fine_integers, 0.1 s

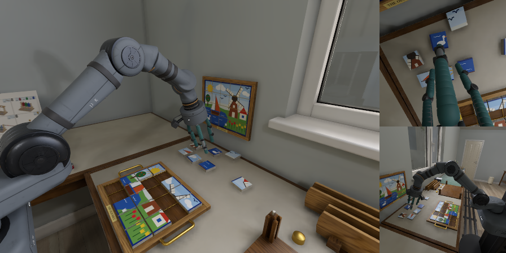R 749 64 65, 34 -6 -94, 30 -94 17, 70. Base. Camera 218 -410 431, 63 68 -37, 73 -68 -1
74859,6365,6512,29390,4937,4956,7014,0,0,0

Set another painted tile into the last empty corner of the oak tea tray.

79865,5391,5912,29290,4645,5331,7015,-1,13,2
